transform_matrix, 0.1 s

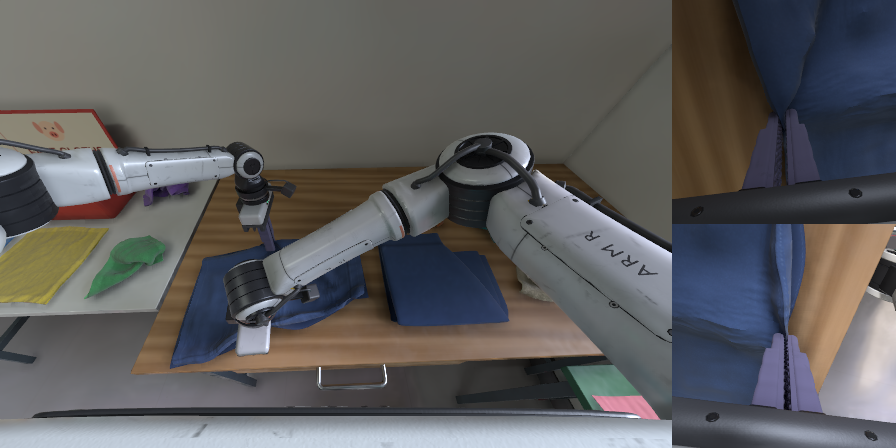R 293 170 837, 10 25 -96, -99 -10 -12, 3. L 509 185 839, -11 -1 -99, -99 -3 11, 6. Base. Head 0 50. Camera 147 0 1359, 64 0 -77, 0 -100 0
right matrix: 0.123 -0.988 0.096 0.293 -0.964 -0.096 0.247 0.170 -0.235 -0.123 -0.964 0.837; gripper: 0.003
left matrix: 0.034 -0.994 -0.105 0.509 -0.999 -0.033 -0.006 0.185 0.002 0.105 -0.994 0.839; gripper: 0.006
base: 0.000 0.000 0.000
head: 0.001 0.871

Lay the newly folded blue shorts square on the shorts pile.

right matrix: 0.114 -0.992 0.057 0.291 -0.967 -0.097 0.235 0.171 -0.228 -0.082 -0.970 0.825; gripper: 0.000
left gripper: 0.007
